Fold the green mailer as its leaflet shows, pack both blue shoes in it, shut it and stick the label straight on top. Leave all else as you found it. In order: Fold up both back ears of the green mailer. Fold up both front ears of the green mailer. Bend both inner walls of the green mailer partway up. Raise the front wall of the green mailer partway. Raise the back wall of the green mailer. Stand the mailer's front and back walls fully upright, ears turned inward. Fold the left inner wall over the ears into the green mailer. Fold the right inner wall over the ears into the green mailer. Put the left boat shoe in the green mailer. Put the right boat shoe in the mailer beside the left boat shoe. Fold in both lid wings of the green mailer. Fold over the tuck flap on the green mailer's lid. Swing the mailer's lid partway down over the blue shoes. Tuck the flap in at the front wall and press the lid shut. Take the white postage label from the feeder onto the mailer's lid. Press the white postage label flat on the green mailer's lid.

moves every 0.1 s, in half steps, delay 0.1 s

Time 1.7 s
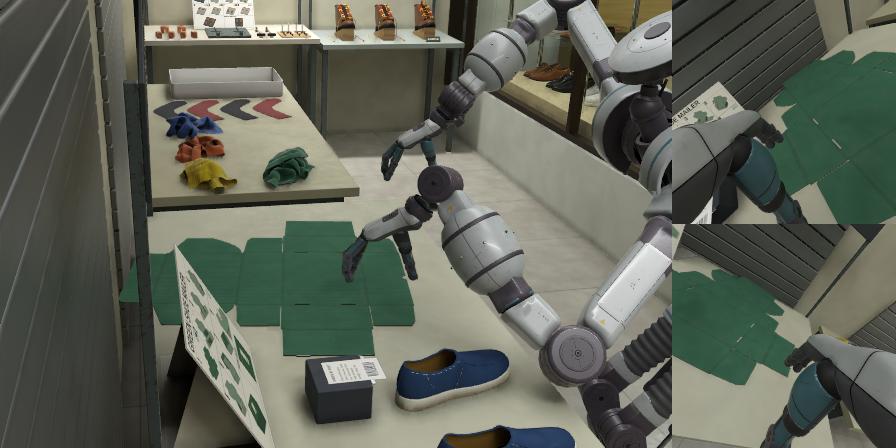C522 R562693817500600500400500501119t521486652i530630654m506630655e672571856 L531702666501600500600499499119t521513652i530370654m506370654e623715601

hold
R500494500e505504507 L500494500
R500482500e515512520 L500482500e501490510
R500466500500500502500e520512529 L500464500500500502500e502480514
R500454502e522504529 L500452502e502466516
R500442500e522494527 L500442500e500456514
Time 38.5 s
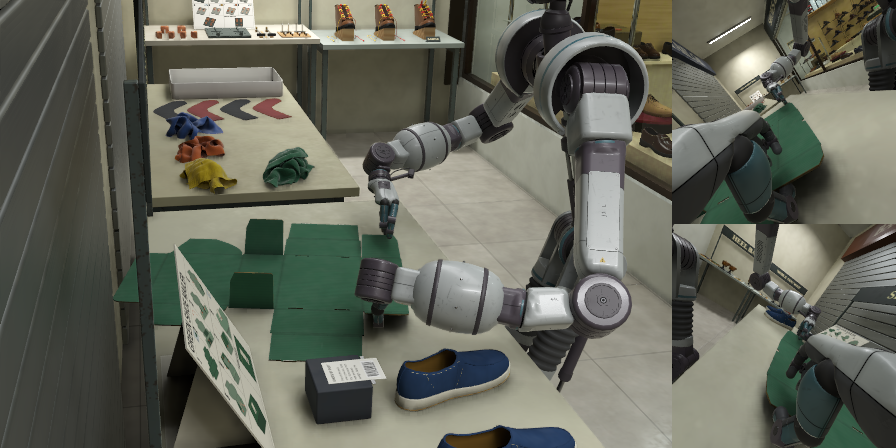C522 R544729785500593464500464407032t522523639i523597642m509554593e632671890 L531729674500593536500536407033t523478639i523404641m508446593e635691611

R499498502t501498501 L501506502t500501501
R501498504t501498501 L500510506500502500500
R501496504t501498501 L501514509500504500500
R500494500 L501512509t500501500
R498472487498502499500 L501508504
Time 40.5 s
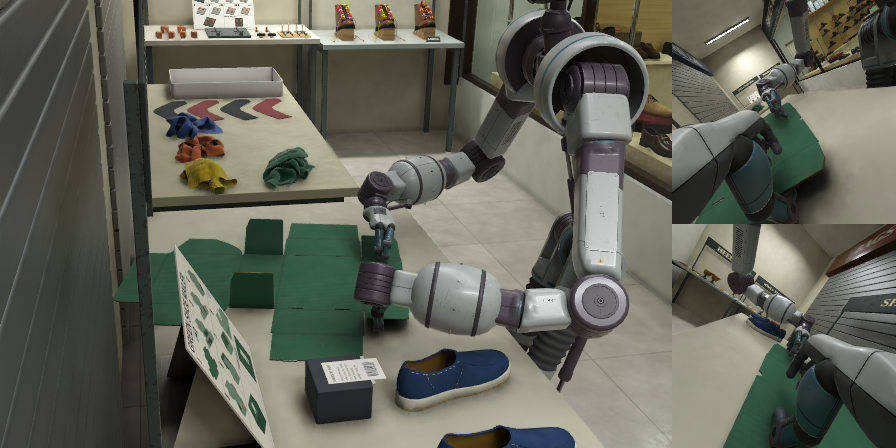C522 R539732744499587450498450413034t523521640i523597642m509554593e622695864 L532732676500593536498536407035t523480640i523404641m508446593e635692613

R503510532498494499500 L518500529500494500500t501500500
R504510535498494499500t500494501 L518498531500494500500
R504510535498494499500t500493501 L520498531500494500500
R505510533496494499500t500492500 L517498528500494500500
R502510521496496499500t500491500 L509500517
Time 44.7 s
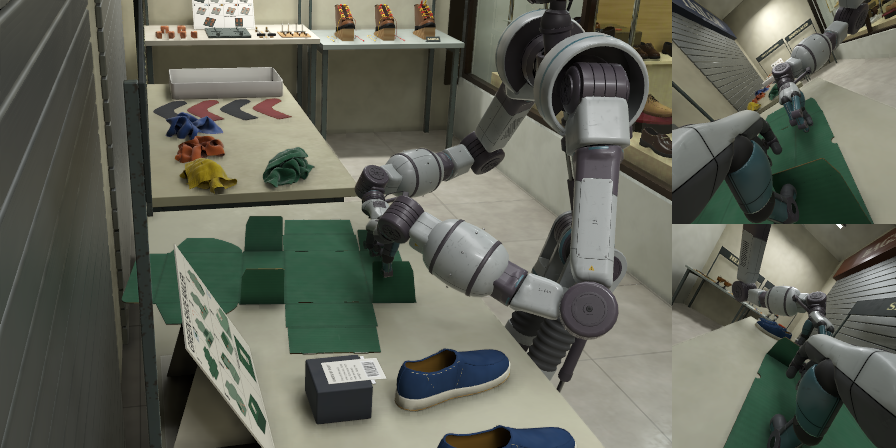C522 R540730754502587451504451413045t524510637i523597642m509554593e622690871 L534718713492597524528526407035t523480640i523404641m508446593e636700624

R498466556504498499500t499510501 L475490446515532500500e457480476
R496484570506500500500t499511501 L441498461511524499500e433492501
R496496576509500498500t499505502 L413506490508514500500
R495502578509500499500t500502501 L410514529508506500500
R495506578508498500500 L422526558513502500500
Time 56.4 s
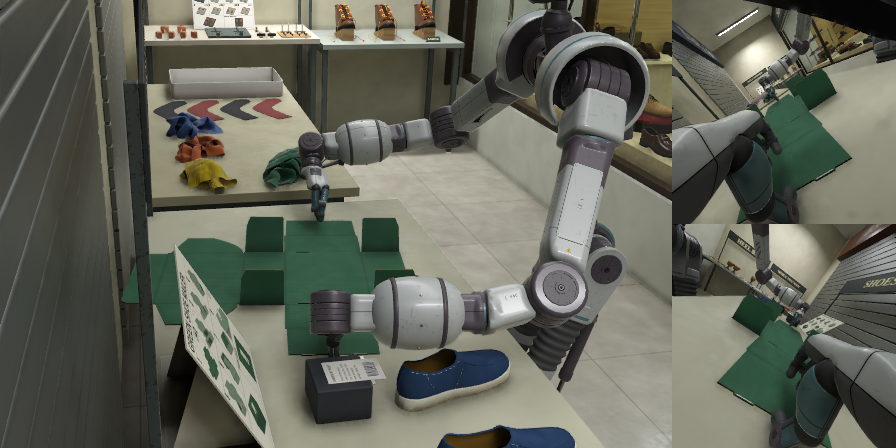C522 R495734826502593464505464407037t523518640i523597642m509554593e596673877 L505733645498594535505535406037t523482640i523404641m508446593e612685611

R499472498475500499500 L499476504525502501500t500497499
R499470496475500499500t499505498 L499468504525502501500t500495499
R502466492479498500500 L500466508521500500500t499494498
R503466490482498499500t499506498e499500498 L501466511518500501500t499493498
R502464488484498499500 L500464513516500501500t499492497
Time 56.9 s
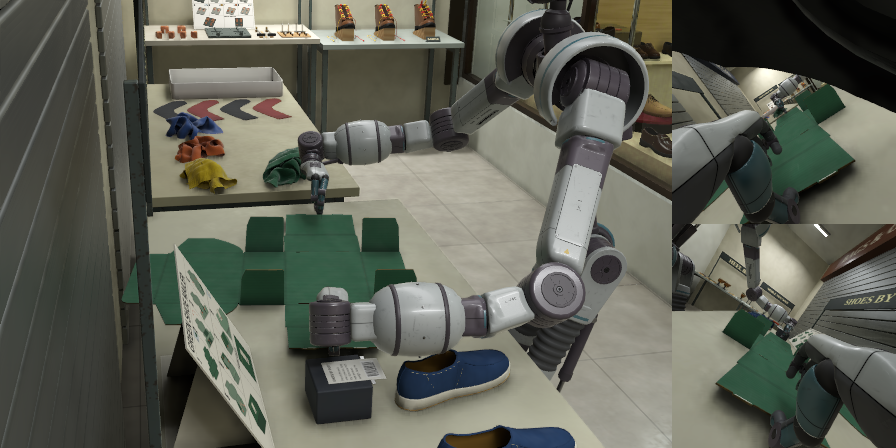C522 R495726826502586450505449414038t523517641i523597642m509554593e597675876 L505726645497587550505550414039t524484642i523404641m508446593e611686612

R500470487484500497500t499506498 L500468513516502501500
R502482488488500498500 L498482512t499494497
R500496494 L500494508506500500500
Rt500501500 Lt499498499
Lt499499500
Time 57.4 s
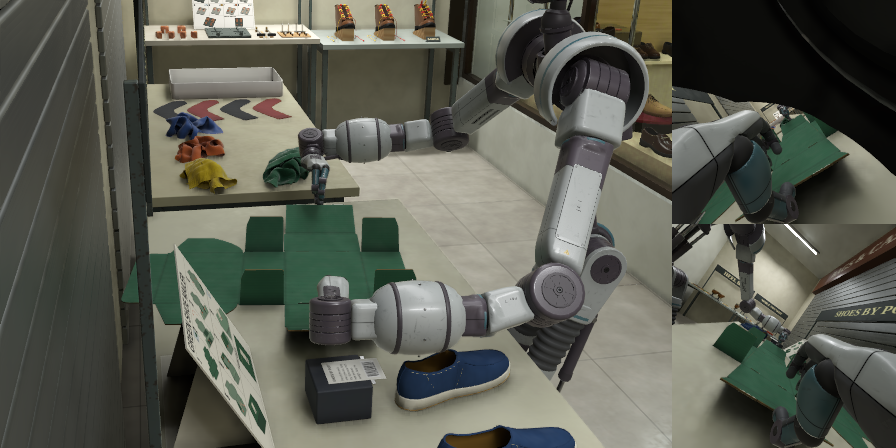C522 R495719825503581442504442419033t523522639i523597642m509554593e597675877 L505719647497582558504558418032t523478638i523404641m508446593e611687613

R500498494 L498500506t500499501
R501482490496500499500t500501500 L499482510504500499500t500499501
R501462484494500498500 L499462516506500500500
R503448478494498500500 L500448521506500502500t500498501
R502444473492498500500 L499446525506500500500
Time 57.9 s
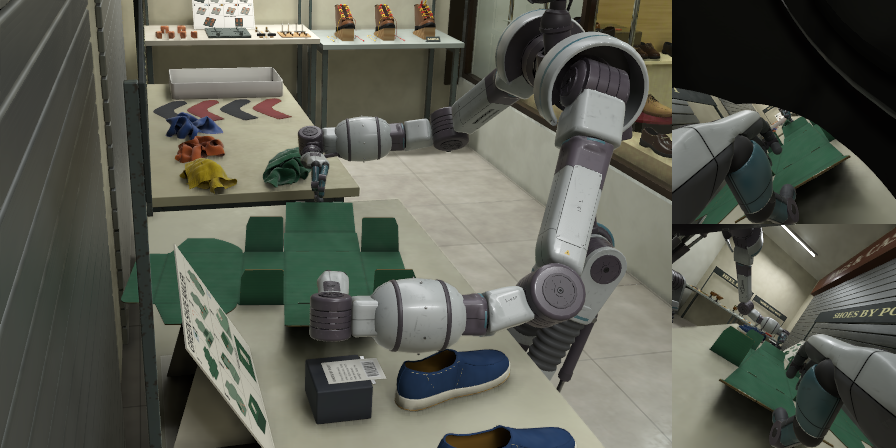C522 R495716824503580441504441420034t523521639i523597642m509554593e597674877 L505715648497580559505559420035t523480639i523404641m508446593e611687613

R503444470492500500500t501501501e504494507 L500444529508502500500
R502446467490500499500 L498446533510502501500
R502448467490500499500 L500446535510500501500
R503450463490500499500 L499448539511500499500t501497500
R505446457488500498500t500501500 L499446544513500500500
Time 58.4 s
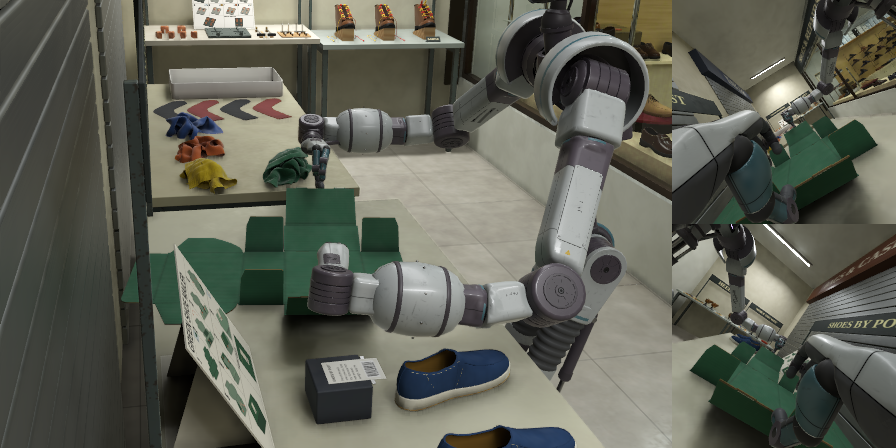C522 R496701817504577436504436424035t523520640i523597642m509554593e598673878 L504701655496577564504564423035t522480640i523404641m508446593e611687613

R503444449488500498500 L497444551512500502500e497510511
R503446434492500500500e495506494 L496444568508500500500e494510513
R504446418e492504491 L495446584e490510518
R506454406e490510484 L496452595
R507466402e488516478 L495464599t501500500
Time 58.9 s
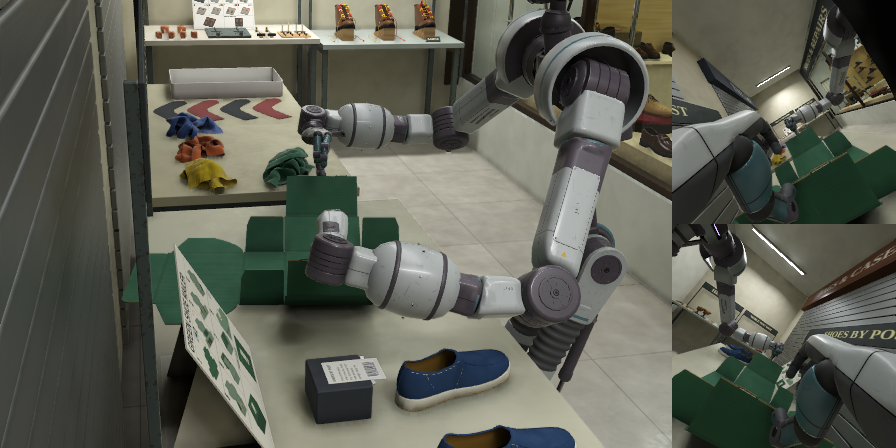C522 R497686801504573431504431428035t523520640i523597642m509554593e597674877 L503687671497573568504569427033t523478640i523404641m508446593e609689616

R506478397e485520473 L494478603
R506484397e482522469 L493484605
R507496395e481526465 L495494605t500501499
R507502395e481526461 L495500605
R506506397e482526457 L496506601t499501500
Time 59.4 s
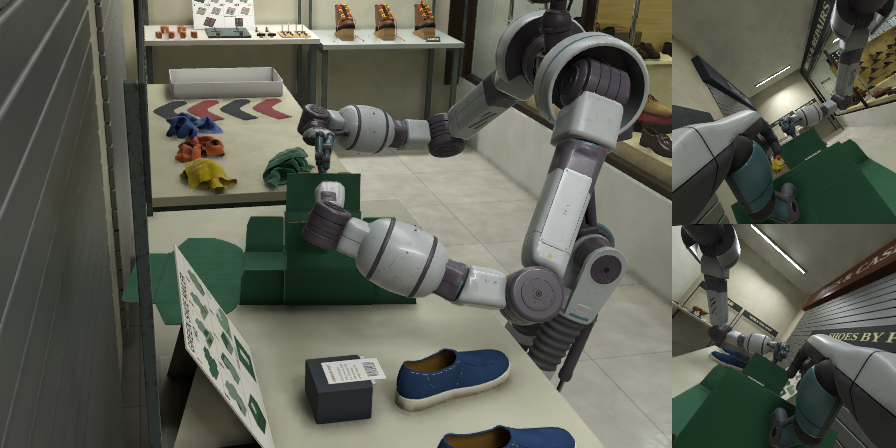C522 R498681775504573431504431428035t523520640i523597642m509554593e592679870 L502681697497573569504569427033t524479639i523404641m508446593e604694625

R506514406e484526457 L496514595
R504520426e488524465 L496520574
R501512454t500499500e494516477 L496514547
R500498506e503500503 L499498496t500501500
R499488552e513486525 L505488449
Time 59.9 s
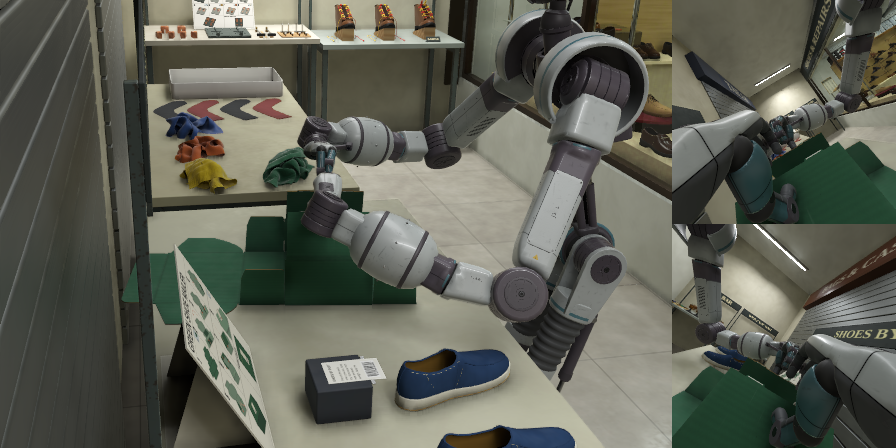C522 R499684753504572431504431428035t523520640i523597642m509554593e588684861 L501684719497572569504569428035t523480639i523404641m508446593e601698635

R497484587e519478539 L506484412t499501500
R496484597e519474541 L507484402
R495486593506500500500e511466545 L506486406494500500500
R493482577515500500500 L503482421485500500500t499499501
R496472549527500502500 L501472450473500498500
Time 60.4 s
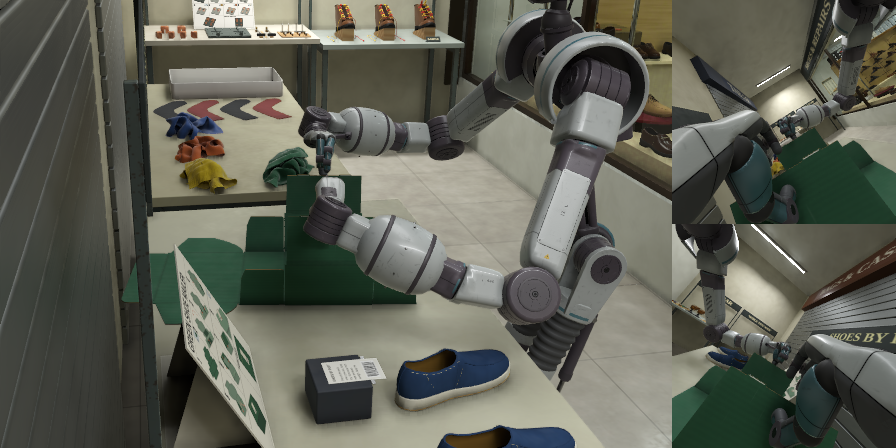C522 R499680773503573432504432427035t523520640i523597642m509554593e592679870 L502680699496573568504568427036t522481639i523404641m508446593e604694626

R500466521533498502500 L500464479467500498500t500499500
R500460506537498501500 L499460496463502497500t501499500
R499464502535500500500 L501464498465500498500
R499476502523500501500 L499476498477500499500t501500500
R500492500508500500500
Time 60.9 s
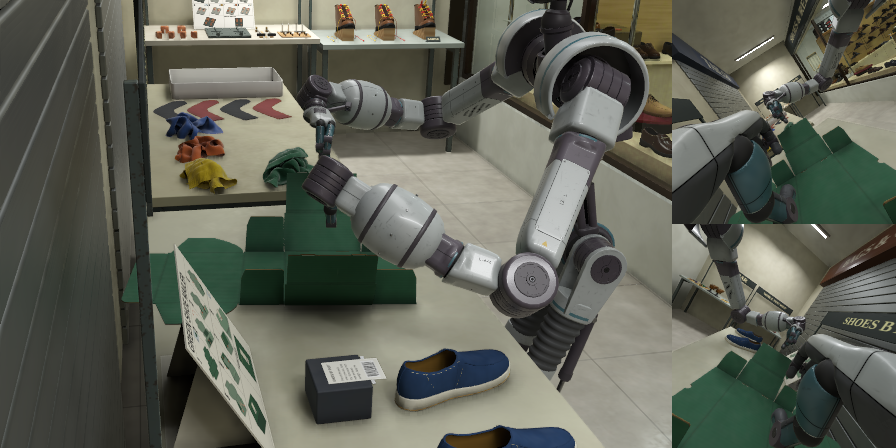C522 R498672780503589454505454411035t523520640i523597642m509554593e586665879 L502672692497589545505545411035t522480640i523404641m508446593e597681614

hold
L500498500
hold
hold
Rt500500501i500501502m500500501
Rt501494507i500509508m499501514
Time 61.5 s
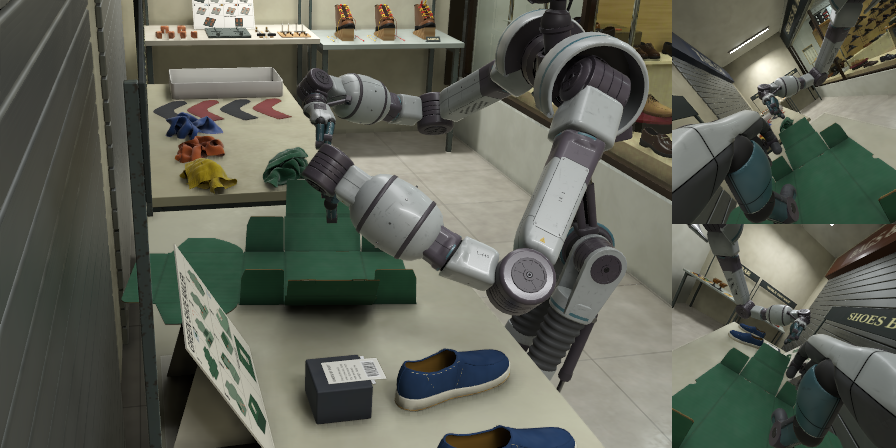C522 R498671781502591458505458410036t523519640i523597642m509554593e584663879 L502671691498591542505542409035t523480640i523404641m508446593e596680613

Rt501482512i503521512m498515538
Rt496473511i504528509m497550556
Rt498475505i506522503m498565546
Rt500485501i505511500m499554522
Rt501494499m500529502
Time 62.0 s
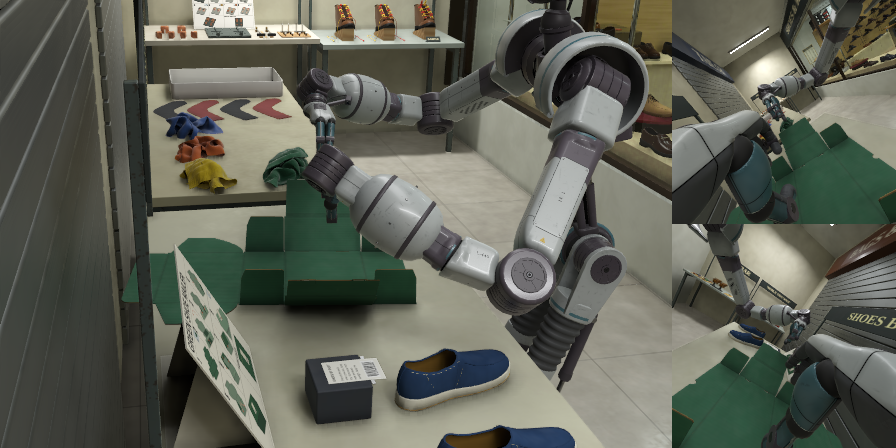C522 R498671781502591458505458410106t521491653i528628654m505608655e584663879 L502671691498591542505542409035t523480640i523404641m508446593e596680613

Rt500497499m500515499
hold
hold
hold
hold
Lt500501501i500498502m500500501
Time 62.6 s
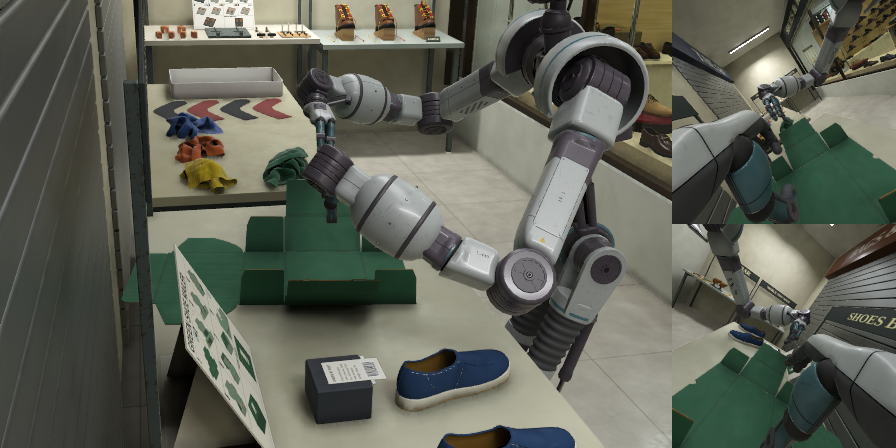C522 R498671781502591458505458410119t522486651i530630653m505630655e584663879 L502671691498591542505542409035t523480640i523404641m508446593e596680613

Lt501507507i500491509m499499514
Lt501518512i502479513m498485539
Lt499527511i504472509m497450556
Lt497525505i506478503m498434546
Lt502516500m499446521
Lt499507499m500471503
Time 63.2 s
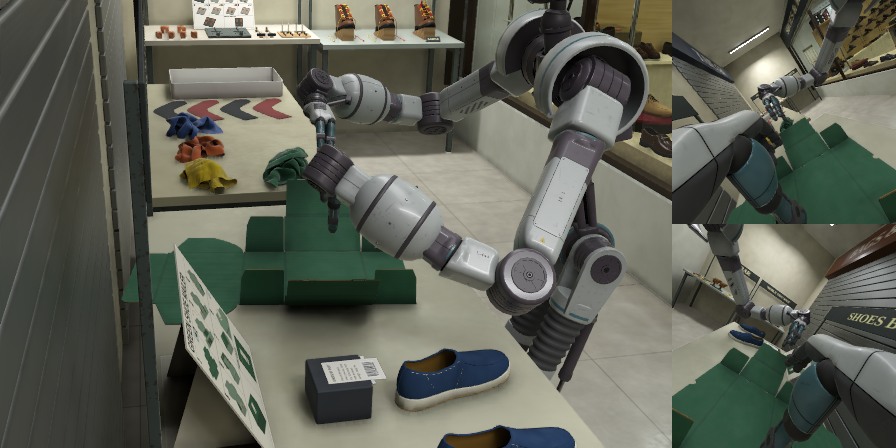C522 R498671781502591458505458410119t522486651i530630653m505630655e584663879 L502671691498591542505542409098t522507653i527374654m505404651e596680613

Lm500485499
Li501500500
hold
hold
hold
R519510499504500499500t500510502i500494501m500497500 L500520521496498501500t500492501i500506501m501504500
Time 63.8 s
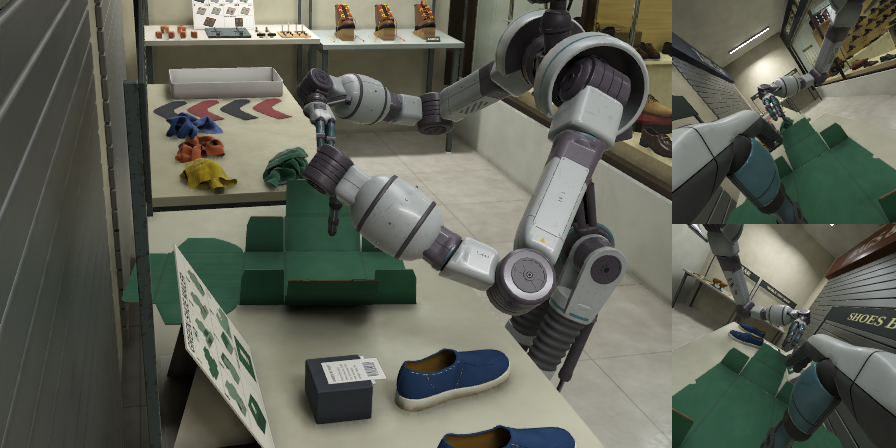C522 R498671781502591458505458410119t522486651i530630653m505630655e584663879 L502671691498591542505542409119t521514652i530371654m505370654e596680613

R538522499510500501500t500513502i500490501m500493500 L497540543489498503500t500489501i500510501m501508500
R557534499516500501500t500515501i500488501m500490500 L497558564484500505500t500487501i500512501m500511500
R566536497518500501500t500513500i500489500m500489500e538480534 L497560572481500509500t500489500i500511500m500511500
R570540496518500501500t500511500i500490500m500489500 L498568577479498508500t500489500i500510500m500511500
R572540497518500501500t500510500i500490500m500489500 L498568575479498508500t500494500i500510500m500511500
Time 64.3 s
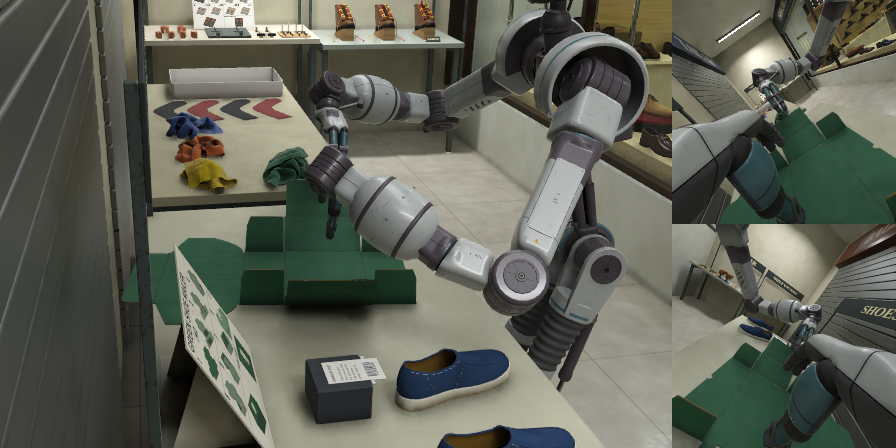C522 R508677780502595467505467406095t522502653i530616655m505620654e591661884 L501682702494594532504532406097t522500653i530384655m506381654e594682617

R573542495518500501500t500511500i500490500m500489500 L496570574479498508500t500494500i500504500m500505500
R571542494519500499500t500511500i500489500m500489500 L494570574481498509500t500496500i500504500m500505500
R571542494519500499500t500511500i500489500m500489500 L496568576481498509500i500501500m500501500
R570542496519500499500t500509500i500489500m500489500 L496570574481498507500t500487500i500508500m500505500
R568542496518500501500t500508500i500489500m500489500 L497570572481498507500t500499500i500501500m500502500
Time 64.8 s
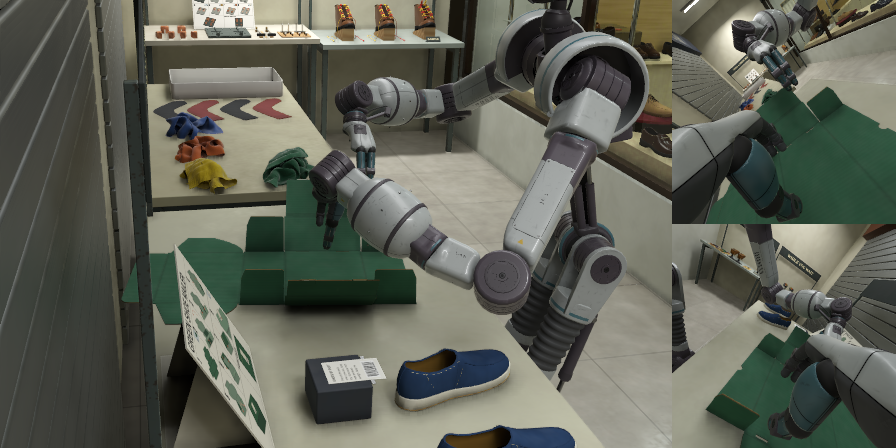C522 R527689780501599484505484401062t522519653i530600655m506602655e600657891 L500701721488598514504514401077t522491653i530394655m506392654e590687627

R564544496516500501500t500508500i500489500m500489500 L496574568481498507500t500493500i500504500m500503500
R554546495513498500500t500509500i500489500m500489500 L499576552486498506500t500505500i500497500m500501500
R540548498509498499500t500509500i500489500m500489500 L500580534490498505500
R528550496506500500500t500509500i500494500m500493500 L500582515
R520550498t500503500i500496500m500495500 L499576504
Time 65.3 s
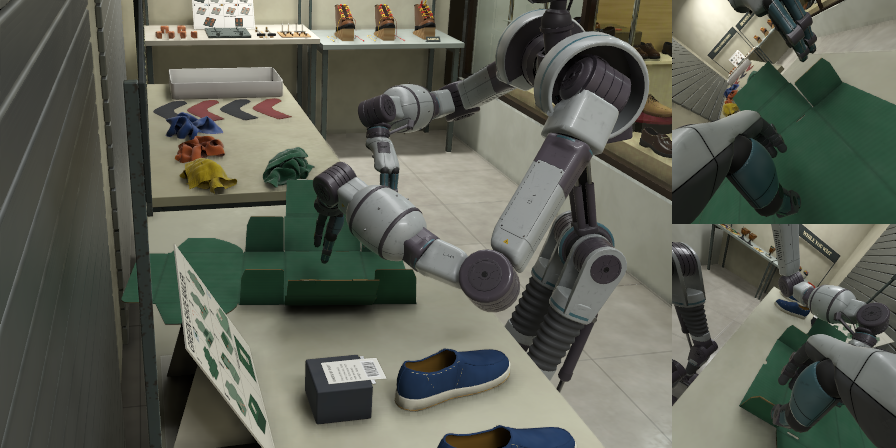C522 R542701780500600498506498400032t522531653i530582655m506585655e606656894 L499721735483599499505500400072t522487653i530395655m506395654e587692638

R513548500t500503500m500496500 L500558500e520518510
R506546500t500502499i500496499m500498499 L502540501t500501500
R506546500t501510498i500492498m500496499 L500526500
R504540499t499500500i500499500m500499500 L499524498
R502526499t500505499i500498499m500498500 L499524498i500499500
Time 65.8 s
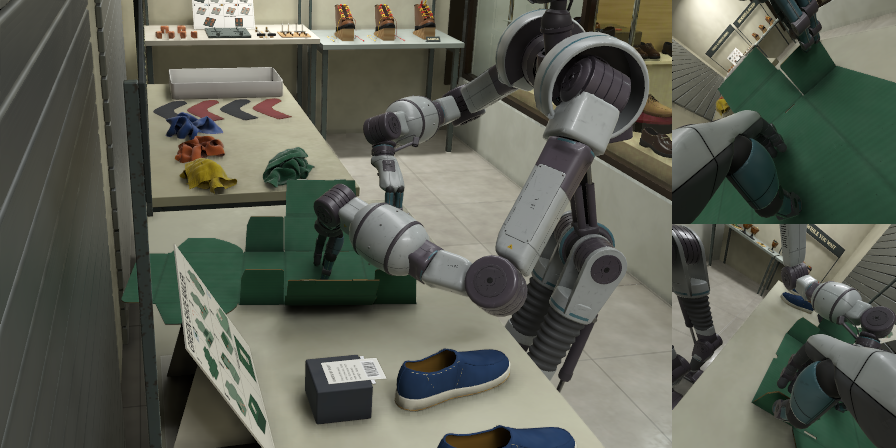C522 R545713779500600499505499400018t522539653i530575654m506579654e609659893 L499733736482598500505501400074t521489653i530396655m506395654e591696640

Rt499497501i500504501m500501501 L499524498
hold
Rm500501500 Li501498500
hold
Rt500499500i500501500
R494498500 Li501497501
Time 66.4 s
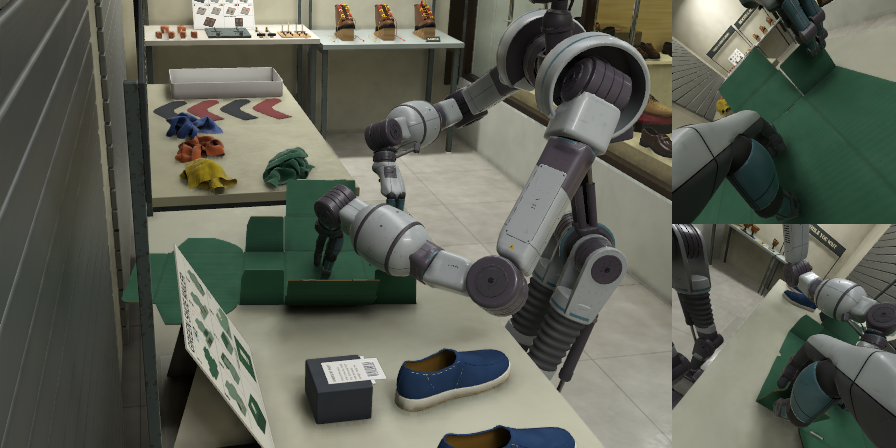C522 R546716779500600499505499400019t521539653i530577655m506578654e610660893 L499733736482598500505501400074t521489653i529396654m506395654e591696640

R491496501
Lt501500500
hold
hold
Rt500502500i500498500m500498500 Lt502500501
R496502499t500505500i500495500m500495500 Li501496501
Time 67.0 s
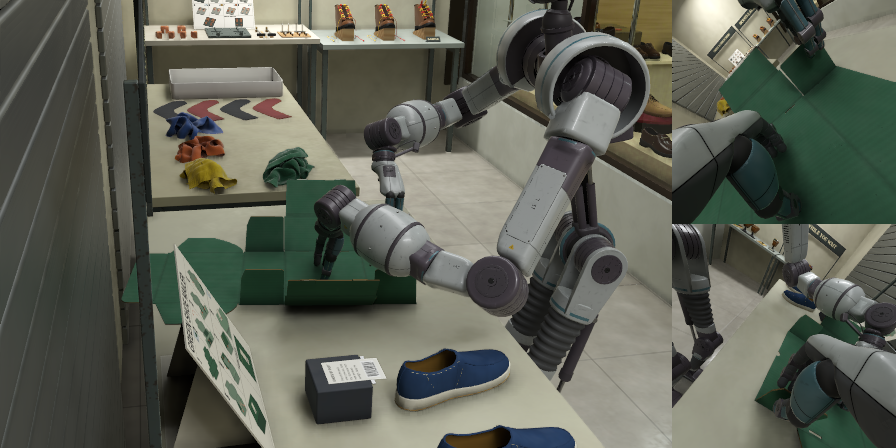C522 R545716779500600499505499400020t521538653i530578655m506578654e610660893 L499733736482598501505501400074t521489653i530396654m506395654e591696640

R496504499
R496504499t500504500i500495500m500495500
Rt500504500i500495500m500495500 Lt502501500
R496502499t500504500i500495500m500495500
R496504499t500504500i500494500m500495500 Li501495500
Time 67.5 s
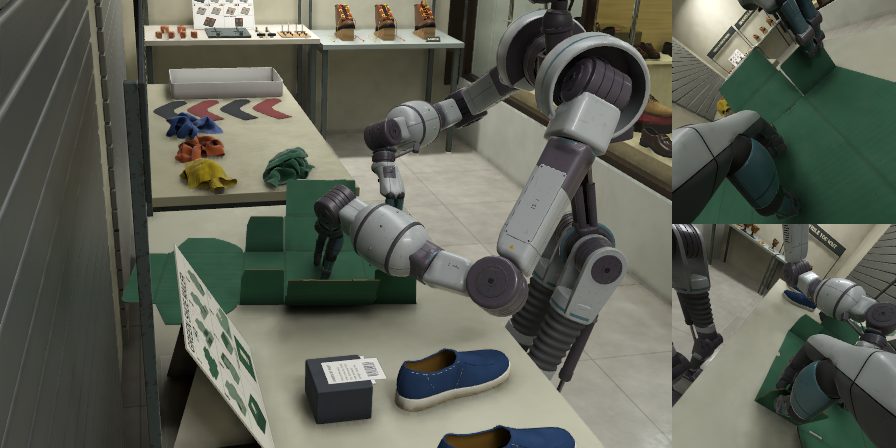C522 R545716779500600499505499400006t521544653i530571655m506571654e610660893 L499733736482598500505501400073t521489654i530396655m506395654e591696640

R492502500t500504500i500494500m500495500
R480488498t500504500m500496500
R463474497t500504498i500497498m500499499
R449468497t500510496i500495497m500499498 Lt502502500
R439470496t501515494i500492496m501497497 Li501494499
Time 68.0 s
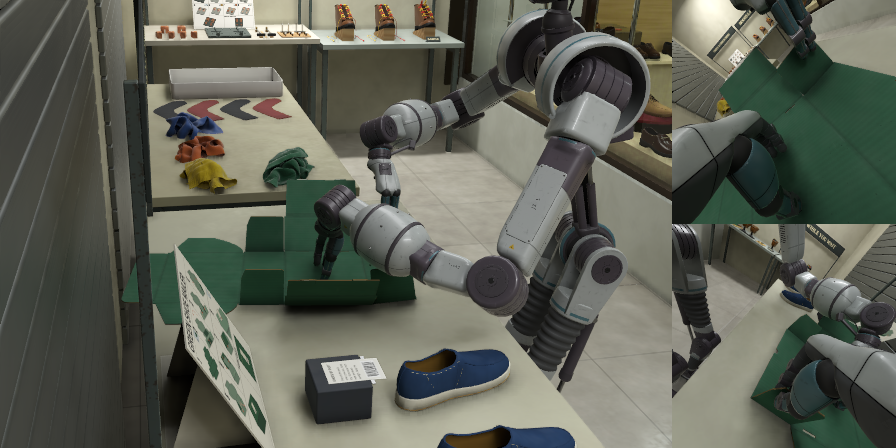C522 R541713778500600499505499400000t522546653i530566655m506567655e608661891 L499733736482598500505501400073t521489653i530395655m506395654e591696640

R432474496t500514495
R430480497
R425488498t499512496
R424496496 Lt501503500
R426506496 Li501495501
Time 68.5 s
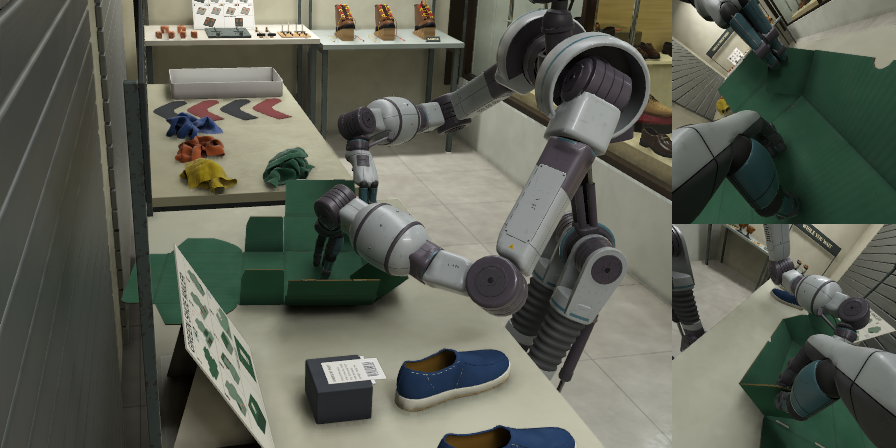C522 R525708778501600499505499400000t523548653i530566654m506567654e597664885 L499733736482598500506501400073t521488653i530394654m506395654e591696640

R428516497
R430526497
R434532499 Lt502504500i502495501
R442536499
R451536498
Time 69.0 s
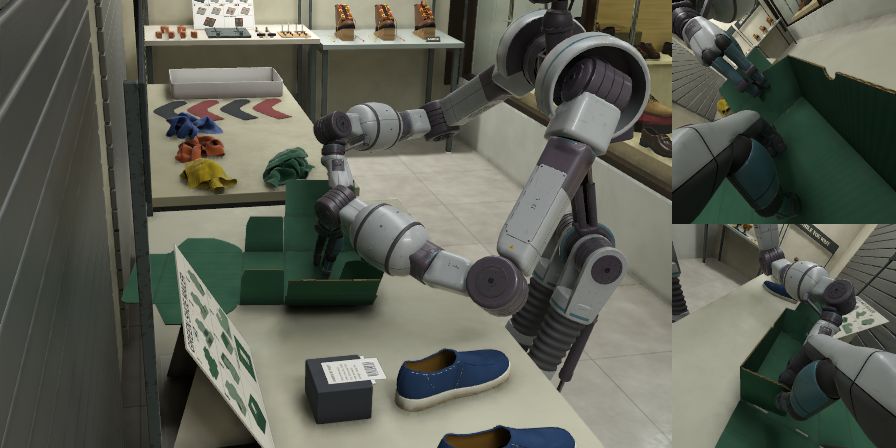C522 R509712777501600499505499400000t522548653i530566654m506567654e587668877 L499733736482598500506501400073t521489653i530395655m506395654e591696640

R469526499501500502500 Lt501504500
hold
hold
Li501494500
Rt500509497i499494498m500497499
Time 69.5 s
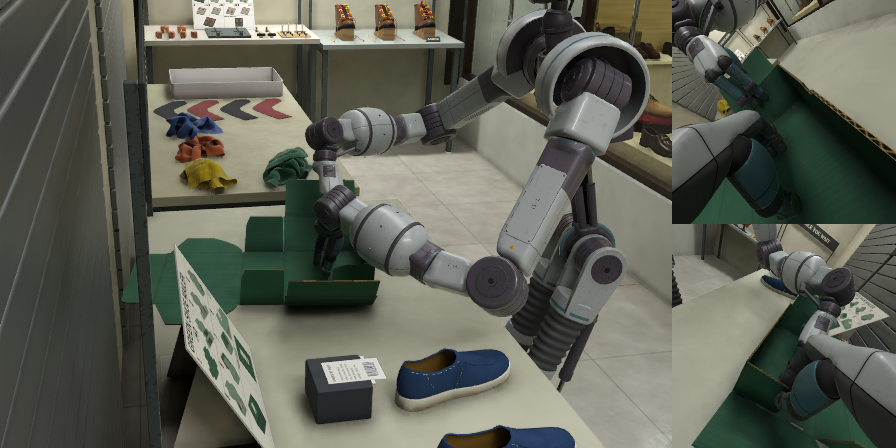C522 R504716776500600500505500400000t522548653i530566654m506567654e584670873 L499733736482598501506502400074t522489653i530395655m506395654e591696640

Rt500503499i500498499m500499499 Lt501505500
R496502501t500499500i500501500m500501500
Li501494499
Rt500499500i500501500m500501500
Ri500501500m500501500
Rt500497500i500504500m500504500
R498502501t499493500i500508500m500508500
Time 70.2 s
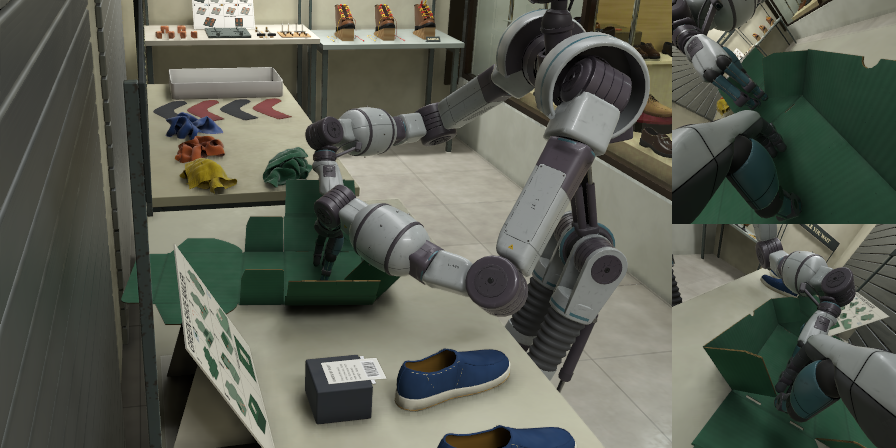C522 R504716776500600500505500400002t522546653i530568654m506569654e584670873 L499733736482598500506501400075t521490653i530395654m506395654e591696640

Rt499489500i500511500m500511500
Rt499492500 Li502494501
Lt501503500
hold
Ri499501500
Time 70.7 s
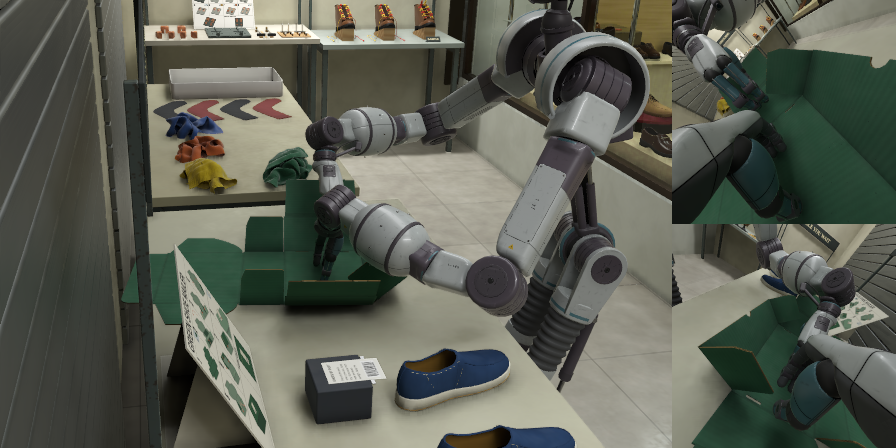C522 R504716776500600500505500400023t521536653i530579654m506580654e584670873 L499733736482598500506501400076t522491653i530395654m506395654e591696640

Lt500502500
R494502500501500498500
R470502501500500492500
R443502502500500485500 Li501495500
R418504502501500482500
R403506504503500478500 Lt500501500
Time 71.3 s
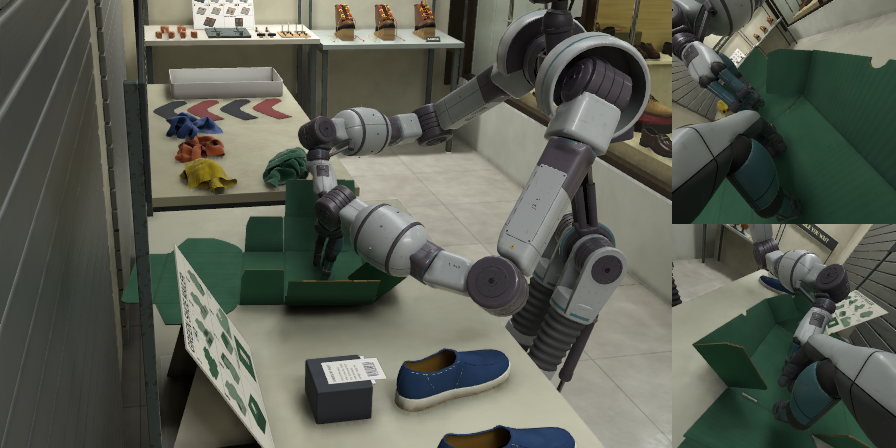C522 R499716777505600500506499400024t521536653i529580654m506581654e579670869 L499733736482598500506501400075t522491653i530394655m506395654e591696640

R397504502501500475500
R399504501501500475500
R400506499503500476500 Lt500500501
R401504497504500478500
R413504497504500480500 Li501495501
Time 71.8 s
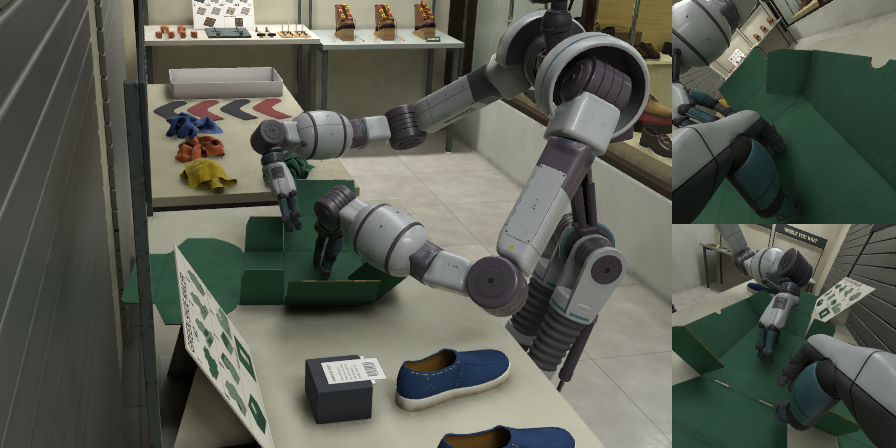C522 R475716777527596500506499400024t521536653i529580654m506581654e556666848 L499733736482598500506501400075t521490653i530394654m506395654e591696640

R432504496503500484500
R461504497 Lt500498500i500501500m500501500
R484502499502500499500 Lt500493500i500506500m500503500
R497504503 Lt500487499i500510499m500505499
hold
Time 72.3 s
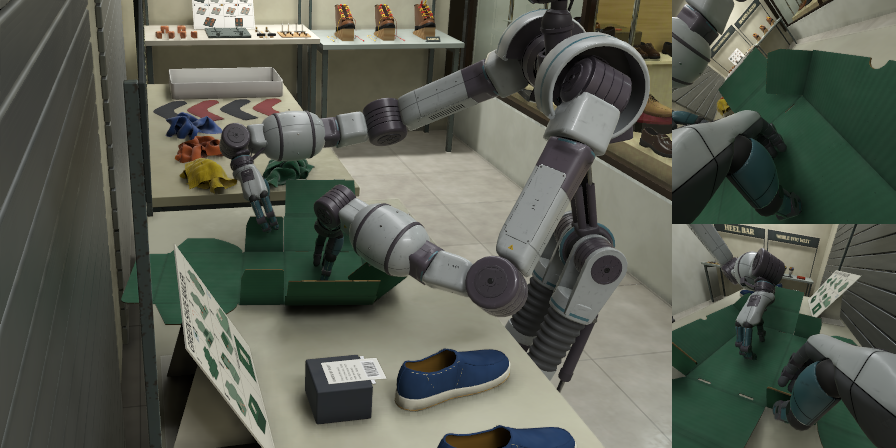C522 R462716776538592501506499400024t521536653i529580654m506581654e541658830 L499733736482598500506501400074t521490654i529395655m506396654e591696640

Lt501489499i500507500m500501500
Lt502495500i501504501m500499501
R498506499 Lt502499500i501502501m500498501
R499508498 Lt502501500m500498500
Lt502503500i500501500m500498500
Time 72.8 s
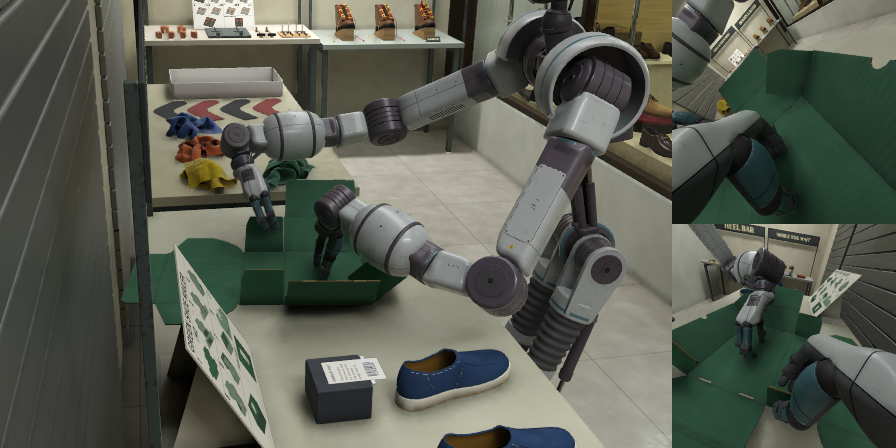C522 R462716776537593502506500400024t521536653i529580654m506581654e542658831 L499733736482598500505501400065t520483653i529396655m506398654e591696640

hold
Lt502504500m500499500
Li501500500m500499500
Rt500501500i500499500m500499500 Li501499500
Rt500504500i500496500m500496500
R496502499 Lt501505501
Ri500496500m500496500
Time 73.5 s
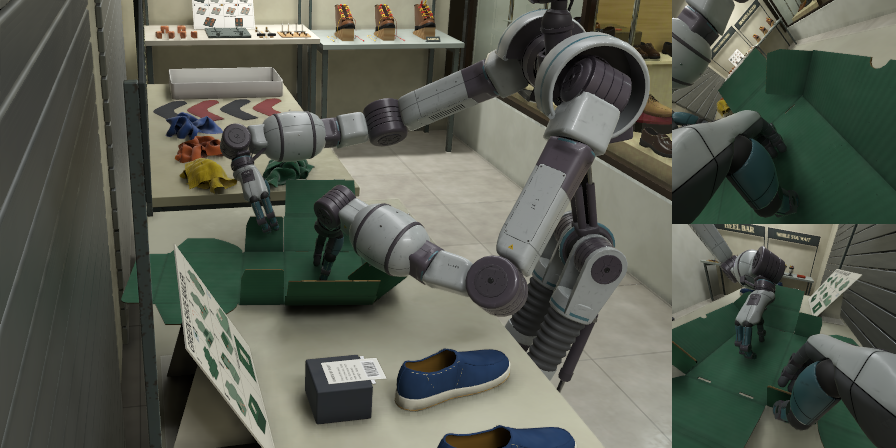C522 R462717776537593502506500400022t521537653i529579654m506579654e542658831 L499733736482598500505501400067t520484652i529396654m506395654e591696640

Rt500503500i500496500m500496500
Ri500496500m499496500
Rt500503500i500496500m499496500
Rt500503500i500496500m500496500
Rt500503500i500496500m500496500
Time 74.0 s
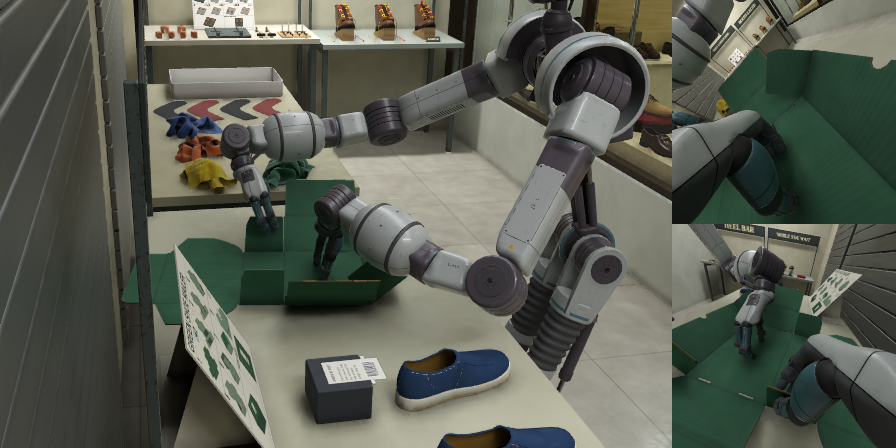C522 R462717776537593502506500400011t521541653i529573654m506573654e542658830 L499733736482598500505501400067t520484653i529396654m506395654e591696640

Rt500503500i500495500m500496500
Rt500503500i500495500m500496500
Rt500503500i500495500m500496500
Rt500504500m500496500
Rt501507498i500496498m500499499
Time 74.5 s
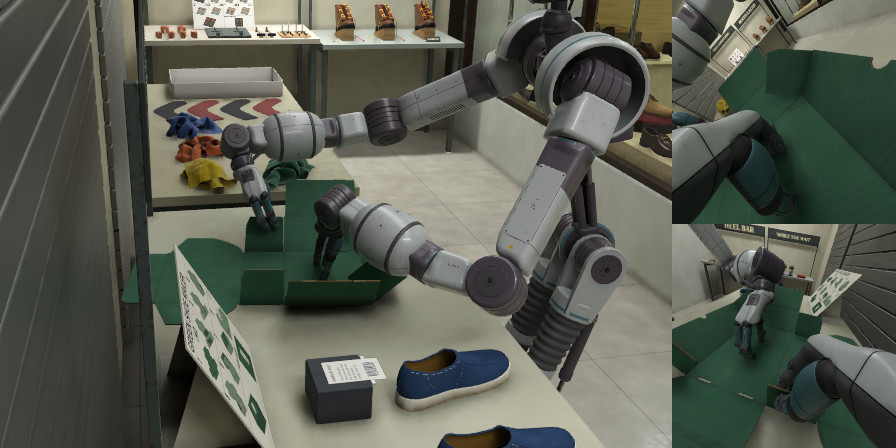C522 R462717776537593502506500400001t521545653i529566655m506567654e542658830 L499733736482598500505501400067t520484653i529396654m506395654e591696640

Rt502519493i500489495m501495497
Rt504530487i499481491m501491495
Rt504530486i499480490m501490494
Rt504530487i500479490m501489495
R496502499
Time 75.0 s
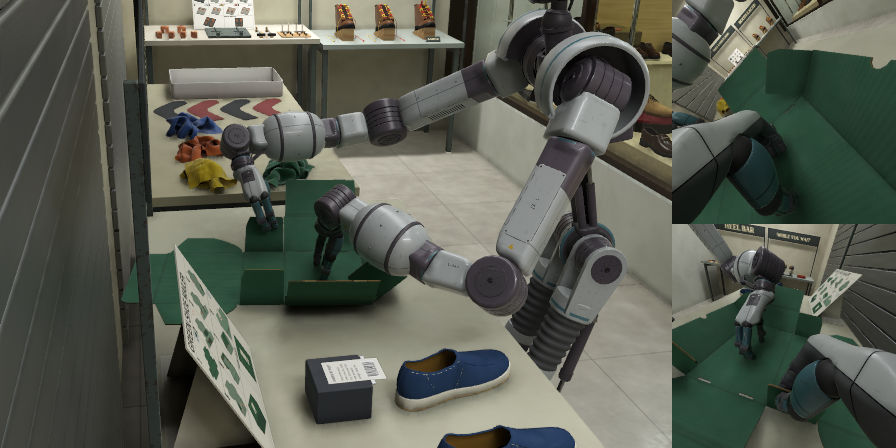C522 R462717776537593502506500400000t521548652i527565654m506567654e542658830 L499733736482598500506501400067t520484653i529396654m506395654e591696640

R496502499
R496500499i494481491
R496500499
R497500497
R497500497
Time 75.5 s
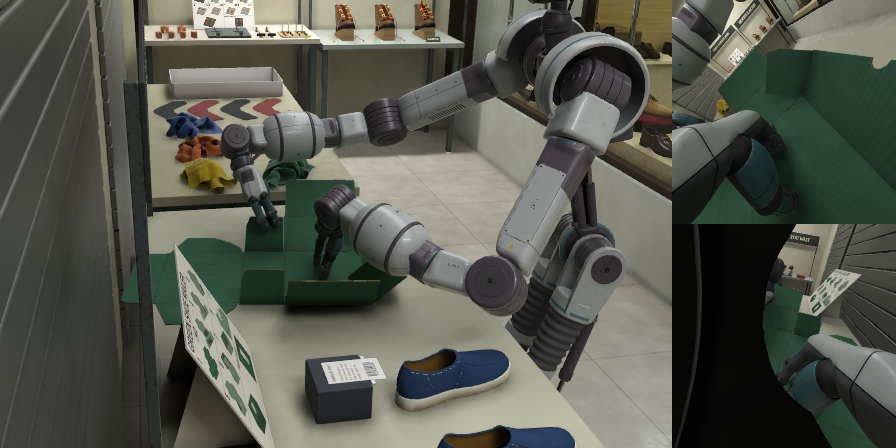C522 R462717776537593502505500400000t524547653i538563654m507565654e541658830 L499733736482598500506501400067t520484653i529396654m506395654e591696640

R501500496501498502500
R516494496500498515500t502532486i490481491e529514549
R531490495498500529500e555528581
R540490500496500534500i491480490
R542494500496500534500
